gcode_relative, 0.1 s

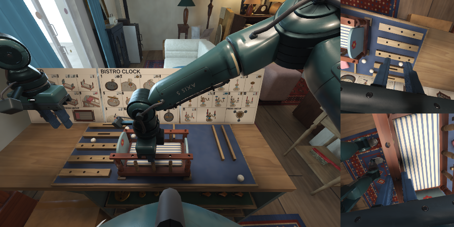R 358 62 162, 0 0 -100, 100 -1 0, 17. L 401 329 266, 1 0 -100, 0 100 0, 28. Base. Head 0 41. Camera 113 0 560, 75 0 -66, 0 -100 0

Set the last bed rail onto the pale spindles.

T1 G91 G1 X0.0 Y-0.4 Z-1.6 A0.0 B0.0 C0.0 S0.0
